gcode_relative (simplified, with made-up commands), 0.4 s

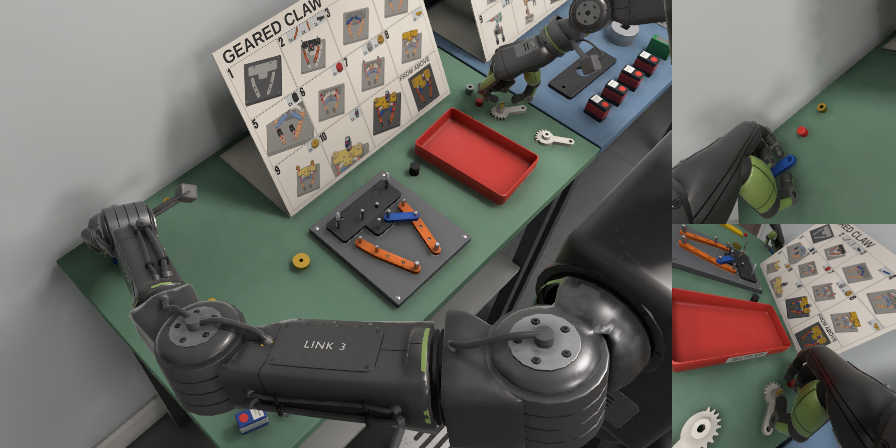R 430 -356 30, 2 3 -100, 69 73 3, 12, tips 18 28 106, 17 66 108, 6 43 74, -10 40 66, -21 39 60. L 662 322 -4, -1 0 -100, -100 6 1, 11, tips 17 -28 106, 18 -65 107, 6 -43 75, -10 -40 66, -22 -39 60. Base. Camera 16 492 915, 40 -40 -82, -70 -71 0

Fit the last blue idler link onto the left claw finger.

T1 G91 G1 X0.0 Y0.0 Z0.0 A0.0 B0.0 C0.0 S12.1
T2 G91 G1 X0.2 Y-0.2 Z1.0 A0.0 B0.0 C0.0 S3.8
T2 M100 (thumb) 0.3 -4.7 0.4
T2 M100 (index) 1.6 6.2 -1.4
